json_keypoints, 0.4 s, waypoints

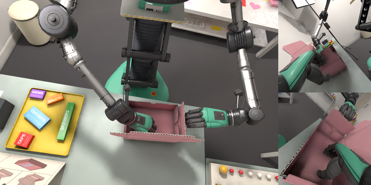R 486 0 777, 0 1 -100, 8 100 1, 60, tips 15 9 124, 22 84 125, 4 84 125, -12 85 122, -27 87 109. L 459 200 855, 1 -46 -89, 1 89 -46, 35, tips 15 -22 125, 21 -72 126, 4 -73 126, -12 -73 121, -27 -75 109. Base. Camera 680 -75 1524, -43 7 -90, -6 99 10
{"right": {"points": [485.4, -0.5, 897.4, 482.6, -39.8, 777.1, 489.0, 40.3, 777.6], "thumb": [15.1, 9.0, 124.5], "index": [21.5, 84.1, 125.2], "middle": [3.8, 84.5, 125.4], "ring": [-12.2, 84.9, 121.9], "little": [-27.4, 86.7, 109.3]}, "left": {"points": [457.6, 255.8, 961.0, 459.4, 224.7, 841.8, 459.0, 175.8, 867.4], "thumb": [14.8, -22.2, 124.6], "index": [21.0, -71.5, 125.5], "middle": [3.7, -73.2, 125.7], "ring": [-12.4, -72.5, 121.3], "little": [-27.1, -75.0, 109.2]}, "base": [0.0, 0.0, 0.000]}

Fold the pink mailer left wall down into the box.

{"right": {"points": [484.5, -2.9, 887.0, 480.3, -46.2, 767.1, 487.2, 40.2, 766.9], "thumb": [16.1, 5.9, 124.5], "index": [21.6, 84.2, 125.1], "middle": [3.8, 91.4, 126.4], "ring": [-12.2, 85.0, 122.0]}, "left": {"points": [457.3, 251.9, 950.9, 459.3, 207.4, 836.1, 458.9, 161.5, 867.3], "thumb": [14.9, -22.2, 124.7], "index": [21.0, -71.7, 125.6], "middle": [4.0, -72.3, 124.6], "ring": [-12.4, -72.4, 121.4], "little": [-27.1, -74.8, 109.2]}}
